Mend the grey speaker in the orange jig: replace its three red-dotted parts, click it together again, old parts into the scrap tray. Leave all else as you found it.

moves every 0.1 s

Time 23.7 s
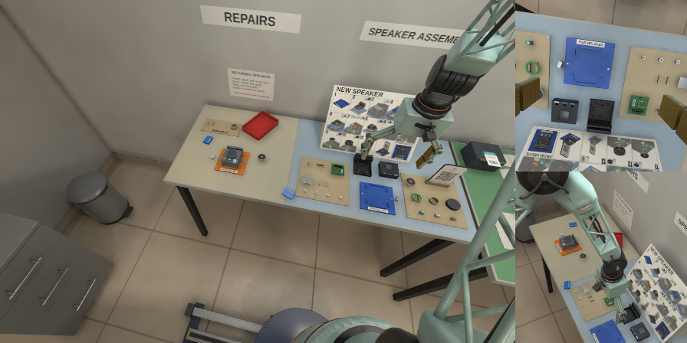C554 R617673384500600500403500524176e595483335

hold
B500505500
B500518500
B500532500
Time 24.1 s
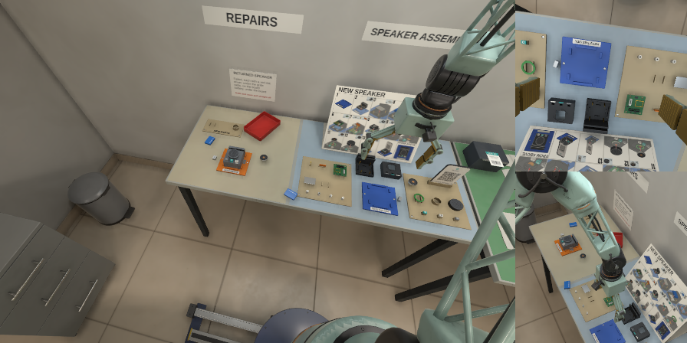C554 R617673384499600500403499524176e597483335

B500542500
B499541500
B499532499
B500516500
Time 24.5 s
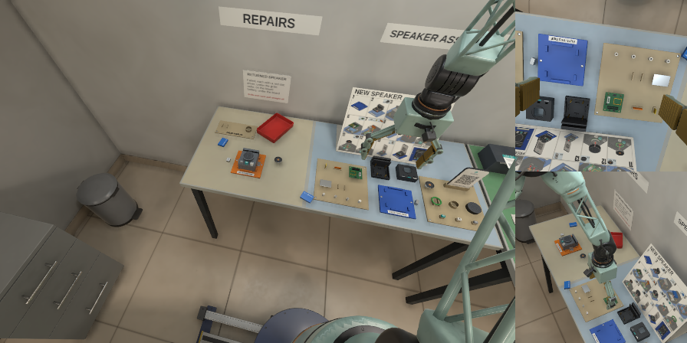C554 R617673384501600500403501524176e597483335

hold
hold
hold
hold
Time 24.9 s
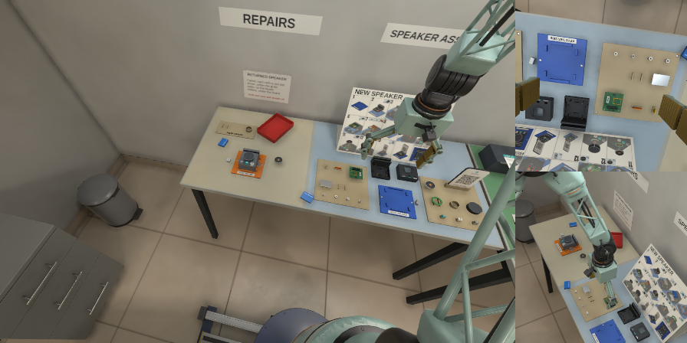C554 R617673384500600500403500524176e595483335

hold
R491499502
R479499504
R465498507
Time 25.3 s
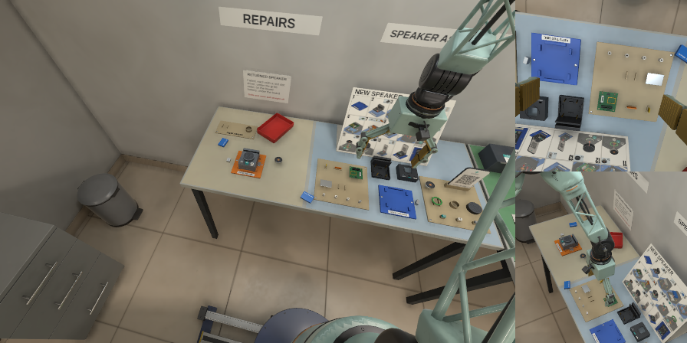C554 R611672385500600500403500524176e593482336

R456497510
R450496511
R448496511
R448496511
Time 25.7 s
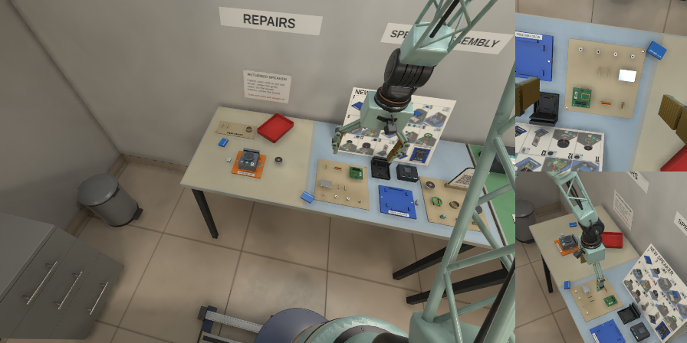C554 R590671390501600500403501524176e578481339

R448496511
R448496511
R448496511
R448496511
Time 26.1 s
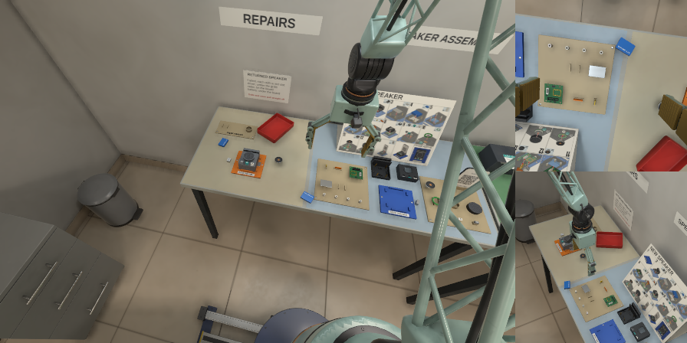C554 R570669394502600500403502524176e562480341

R448496511
R448496511
R448497512
R448497512
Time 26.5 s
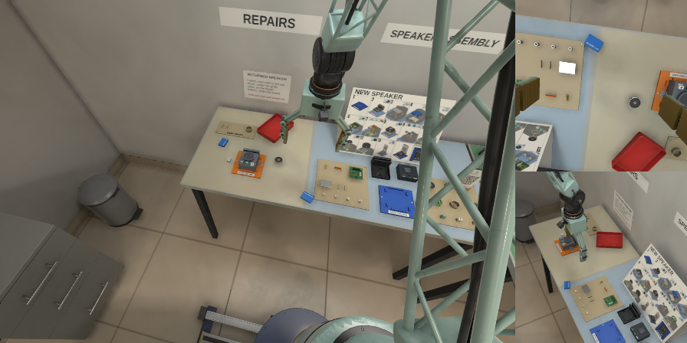C554 R544668400502600500403502524176e547480342

R448496511
R448496511
R448496511
R448497512
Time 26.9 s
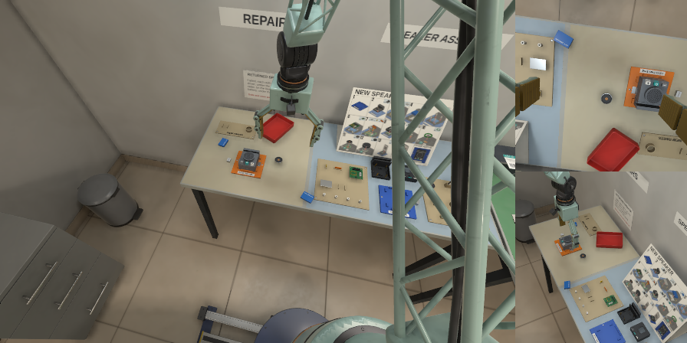C554 R522666405502600500403502524176e533482342

R448496511
R448496511
R448497512
R450497512
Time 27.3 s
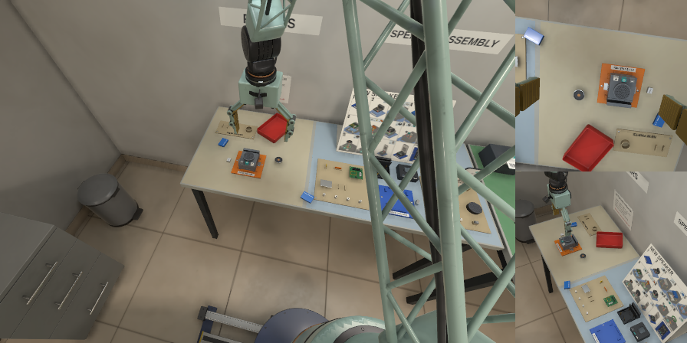C554 R499664410502600500403502524176e519485343

R454497510
R465498507500499502500
R477499506
R489499504
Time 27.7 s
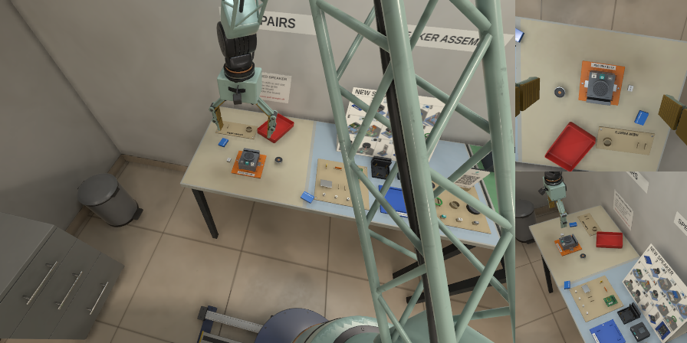C554 R486663413502600499403502524176e511488343

R497499501501500502500
hold
hold
hold
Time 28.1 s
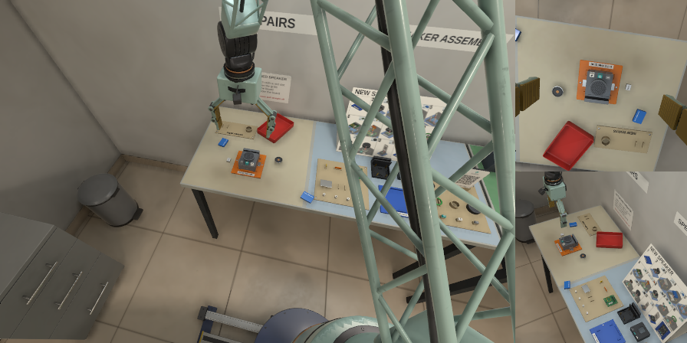C554 R485663414500600500403500524176e511487343

hold
R501508502500500500460
R501517505500500500460
R502530509500500500460
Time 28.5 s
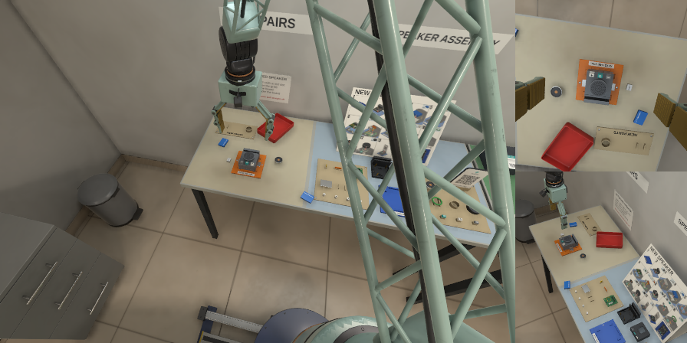C554 R486668415500600500403500524158e510490345

R503538512500500500460
R504544514500500500460
R504546514501500500460
R504546513502500501460
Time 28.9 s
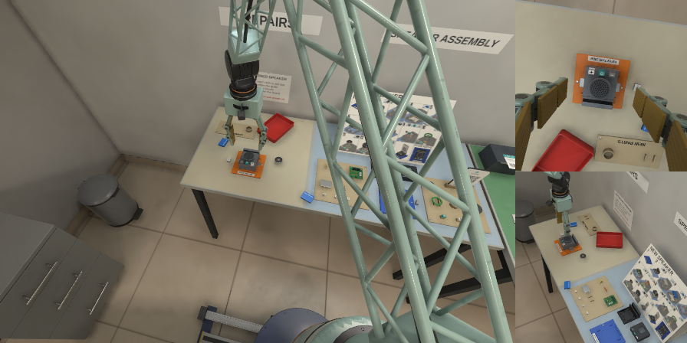C554 R487688421500600499403501523100e508504357

R503545512502500501461
R503544510
R502541508501500500500
R501530505
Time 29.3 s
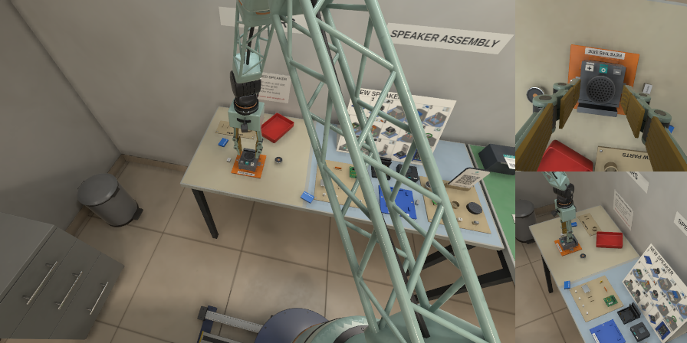C554 R489706425500600498403500524068e507519367

R501520501
R500508500
hold
R500500500
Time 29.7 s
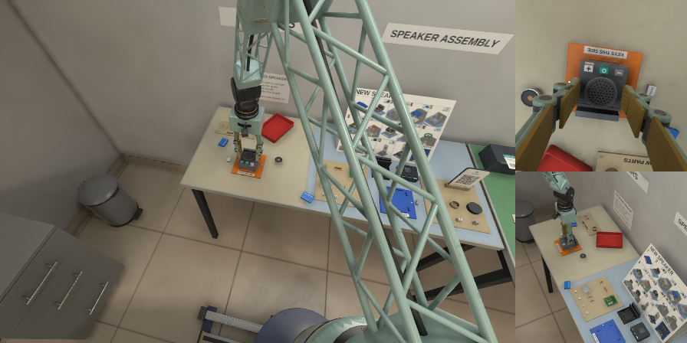C554 R489709425500600500403500524068e507522369

hold
R500500500500500500470
hold
hold
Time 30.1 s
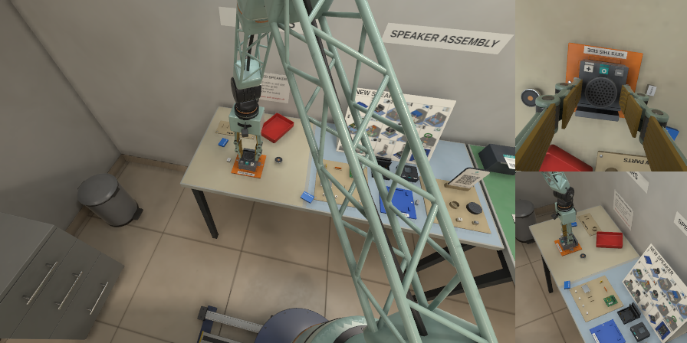C554 R489709425500600500403500524056e507522369

hold
hold
hold
R500499500
R500492500
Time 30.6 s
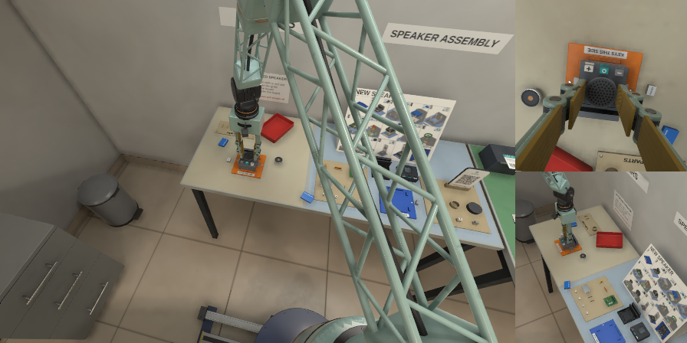C554 R489709425500600500403500524050e507522369

R500482500
R500472498
R499469495
R495479484
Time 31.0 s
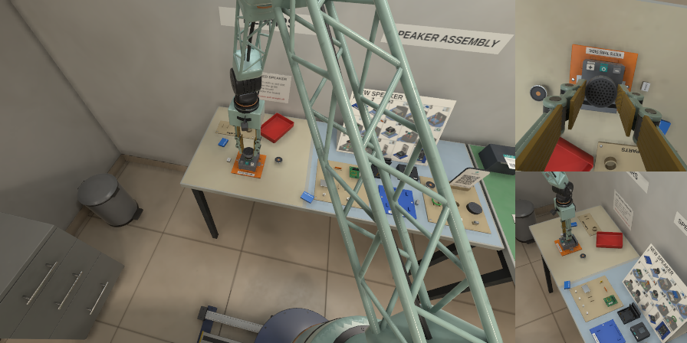C554 R489699424500600500403500524050e508514365

R492494473
R489511464
R489521460
R489528461
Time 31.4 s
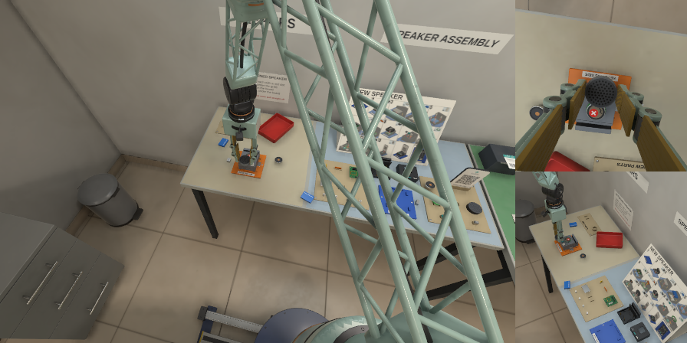C554 R484701410500600501403500524050e502511361

R490533465
R492536472
R495537480
R498529490
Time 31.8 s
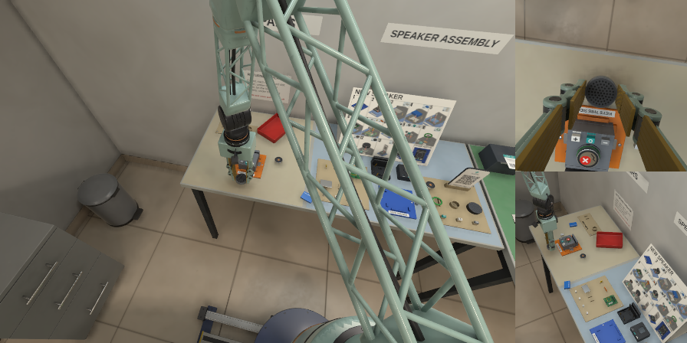C554 R480717397501600500403501524050e495520363

R500519497
R500509499
hold
hold
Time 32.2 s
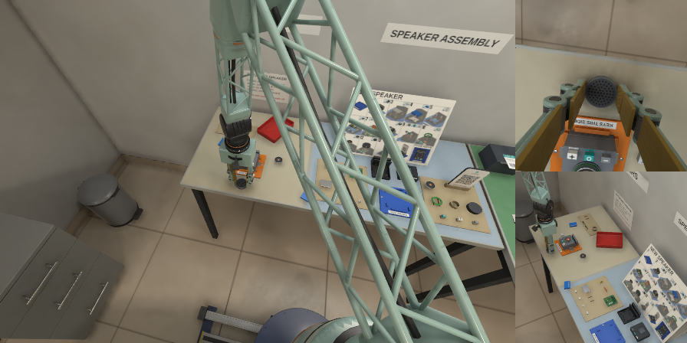C554 R480722396500600500403500524050e494524366

hold
R500500501501500500510
R500500501501500500508
R500500500
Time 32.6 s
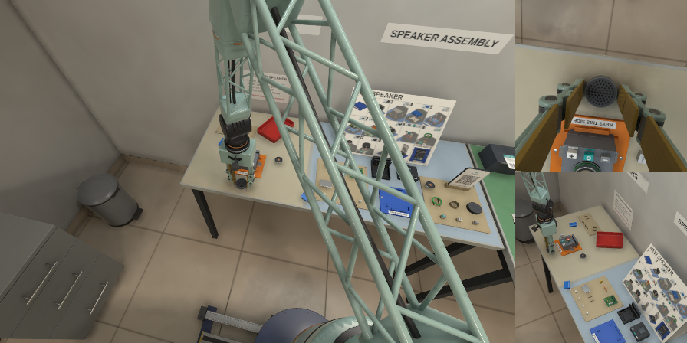C554 R480722397500600500403500524060e493524366

hold
R500498500
R500490500
R500480500
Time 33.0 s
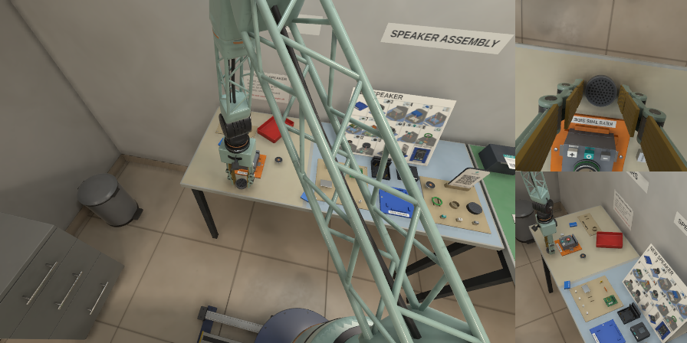C554 R480720396500600500403500524058e494523365

R501471501
R502469506
R506475522
R510483539
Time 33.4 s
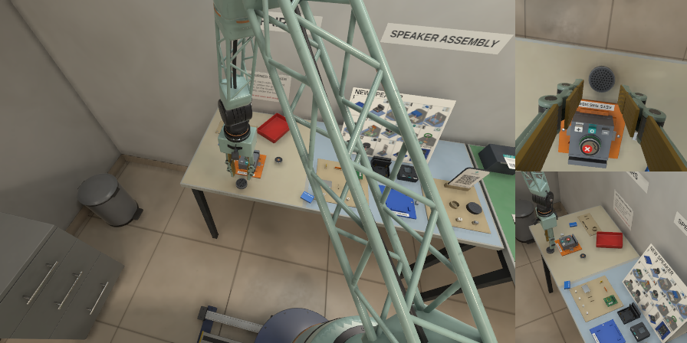C554 R481708401500600501403500523058e498513361

R514490549
R515494550
R512500543
R509506532
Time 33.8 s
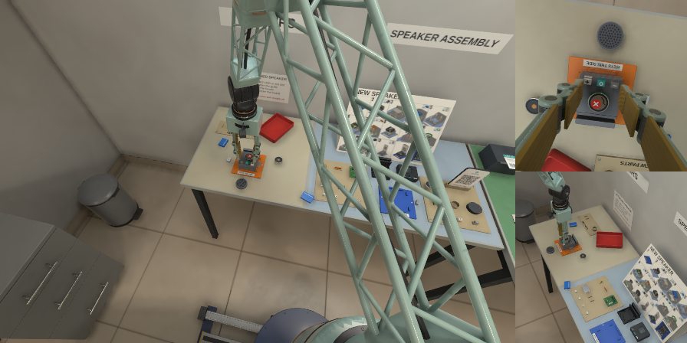C554 R487705419500600499403500523058e506518366

R505511516
R501515505
R500511500
hold
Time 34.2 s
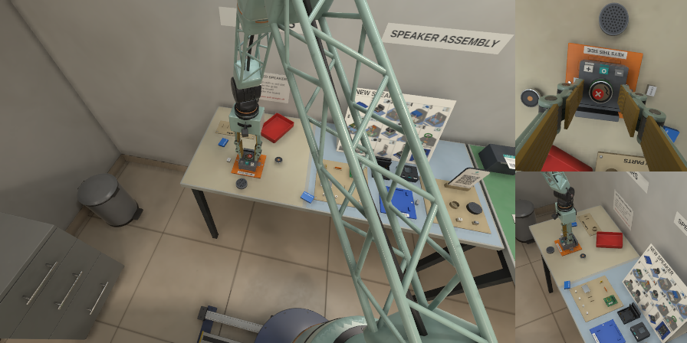C554 R489710425500600499403500524058e507523370

hold
hold
R499501500500500500472
hold
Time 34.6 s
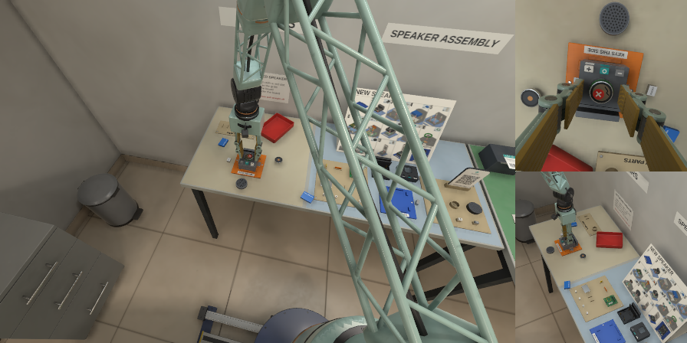C554 R489710425500600500403500523057e506522369

hold
hold
hold
hold
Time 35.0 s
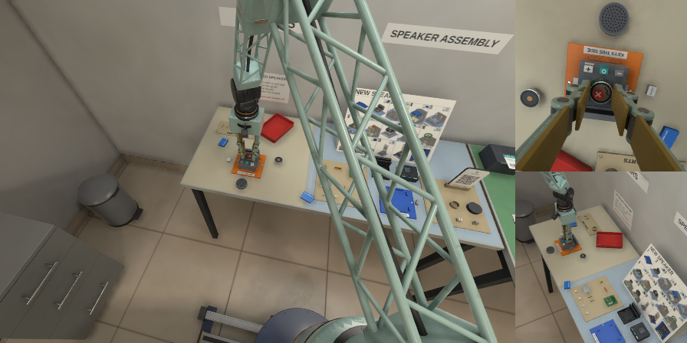C554 R489710425500600500403500523036e506523369

R500498500500500500492
R500490500
R501481500
R502479503
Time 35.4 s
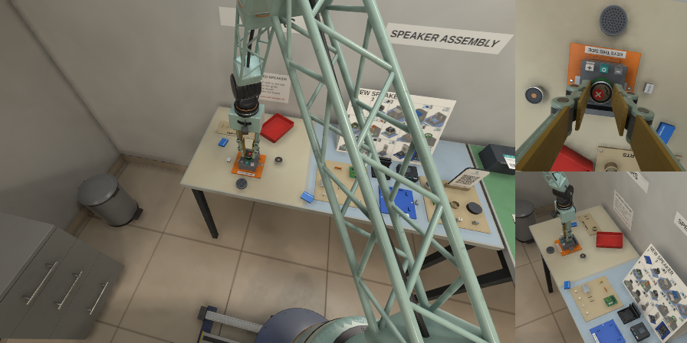C554 R489704425500600501403500523036e507519368

R505483508
R513493520
R521500532
R526506542
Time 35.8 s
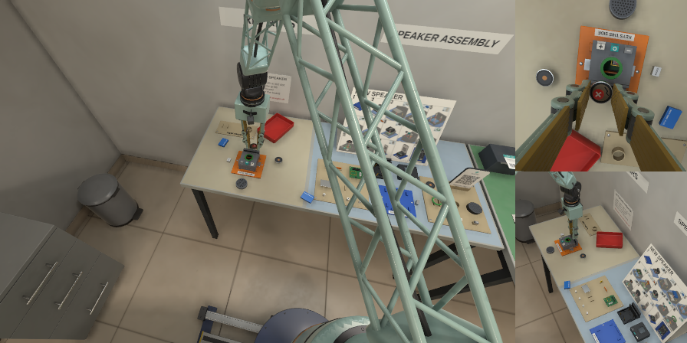C554 R495702435500600499403500523036e512519369

R528507545
R529507546
R530508547
R529509547
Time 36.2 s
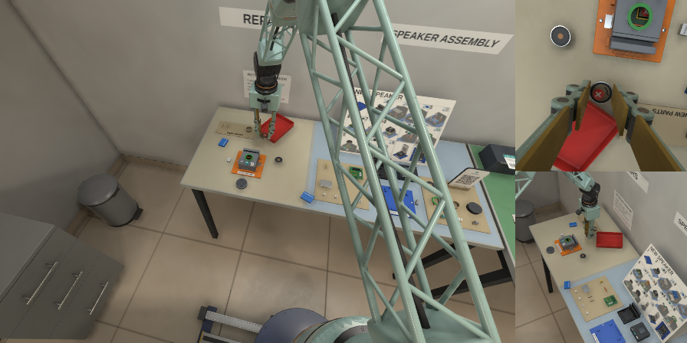C554 R507705453500600498403500523036e522531378

R529509546
R530509547
R529509547
R528510545
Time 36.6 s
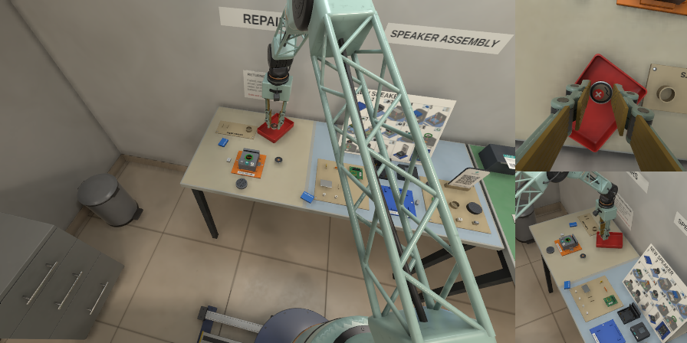C554 R520708472500600498403500523036e531546386

R526509542
R521507533
R513505522
R506502511
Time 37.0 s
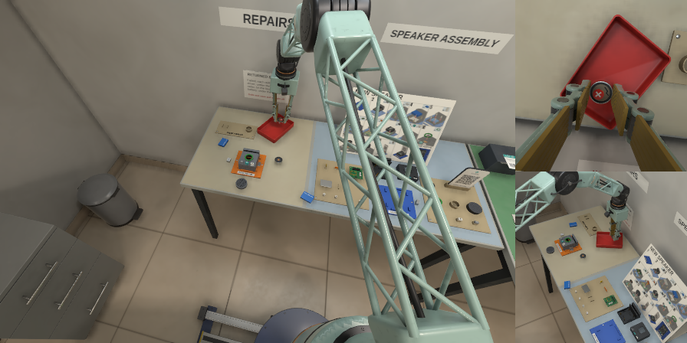C554 R530711487499600499403500523036e538560391

hold
hold
hold
R499509500500501500500
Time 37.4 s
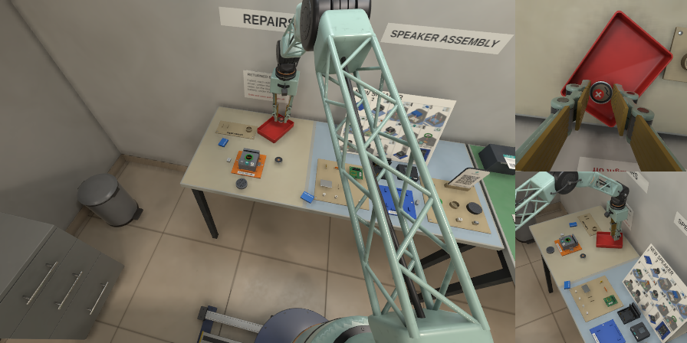C554 R530711487500600500403500523036e537559391

R500518500500502500500
R500521500
R500515500
R500506500
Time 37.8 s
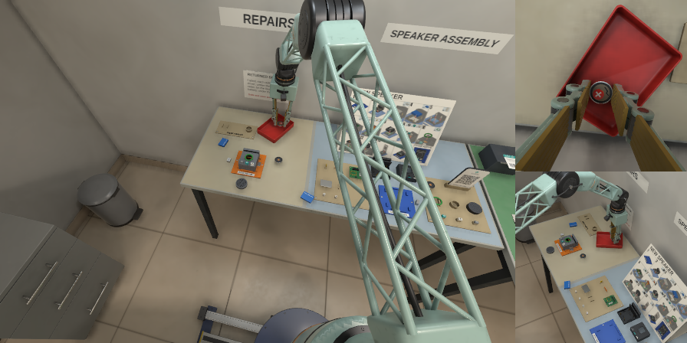C554 R530718488500600500403500525036e537565392

R500503500500500500500
hold
hold
R500500500500500500514
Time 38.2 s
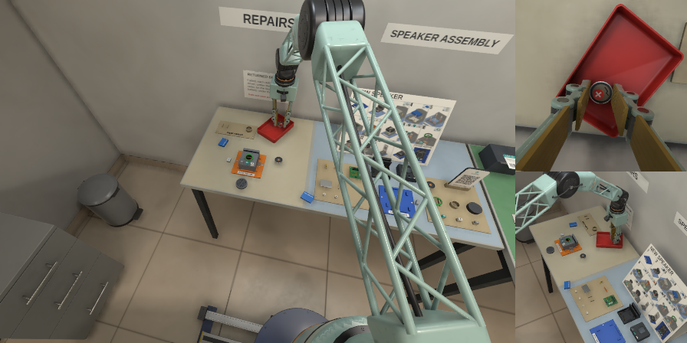C554 R530719487500600500403500525036e537565392

hold
hold
hold
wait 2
R500499500
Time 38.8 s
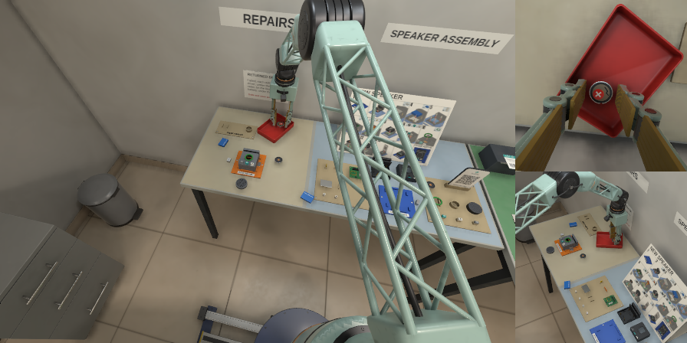C554 R530719487500600500403500525050e537565392

R500492500
R500486500
R500489500
R500497500
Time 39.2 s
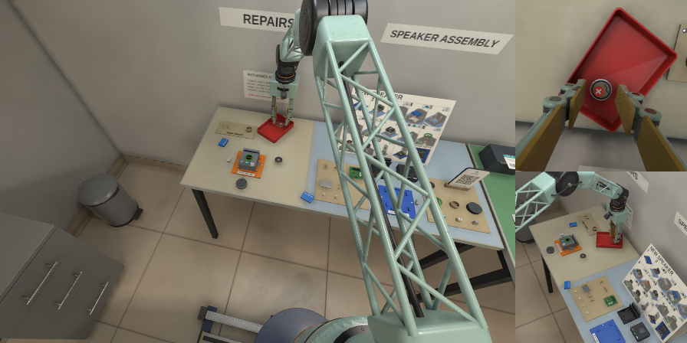C554 R530715488500600500403500525050e537562392

hold
R500499500
hold
hold
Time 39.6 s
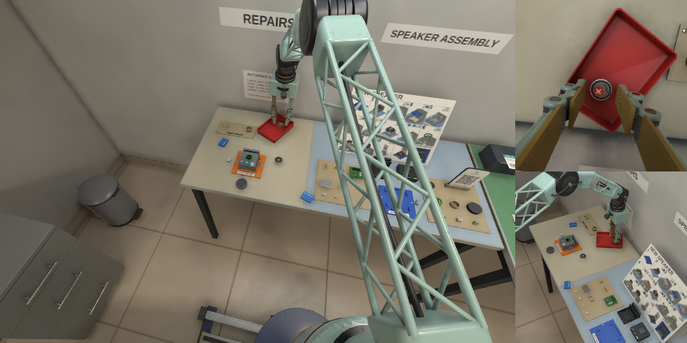C554 R530715487500600500403500525050e537562392

R496496494500500500540
R491491486500500500540
R483488473500500500540
R478489464500500500540
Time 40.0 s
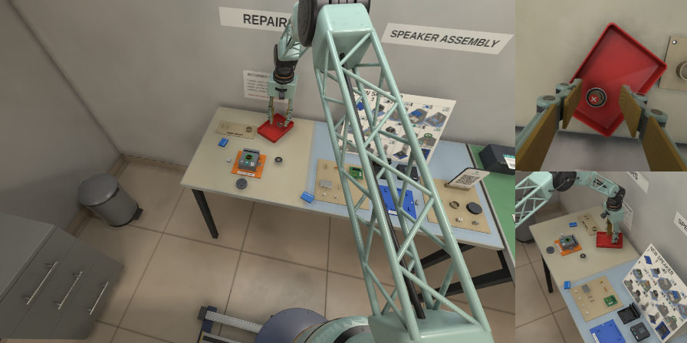C554 R526712481500600501403500525069e535554389

R474490459
R473490457
R473493456498499500500
R473493456
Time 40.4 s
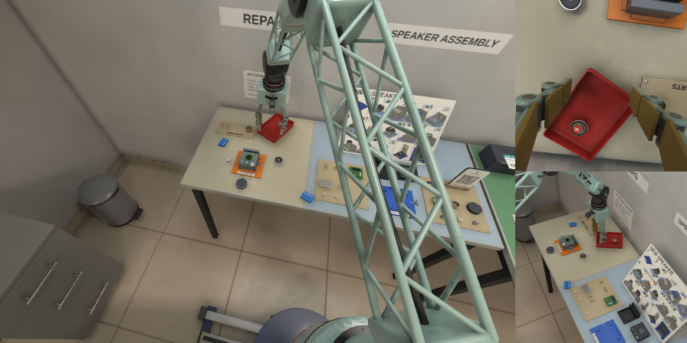C554 R514708463500600502403499525095e527537382

R473494456
R472494456
R472495456
R473496457
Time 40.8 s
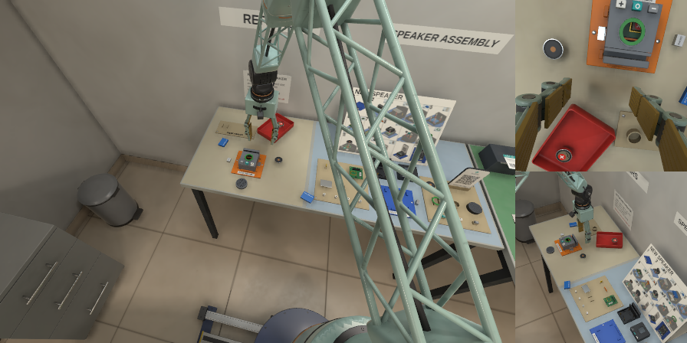C554 R502706444500600502403499525095e518526374

R473497457497499500500
R474497458
R478499464
R483503474
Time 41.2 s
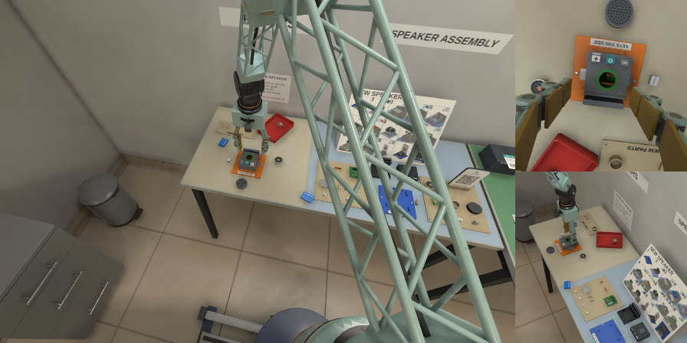C554 R491704426500600502403500524095e508518368

R491513486
R497523496
R500525500
R500519500
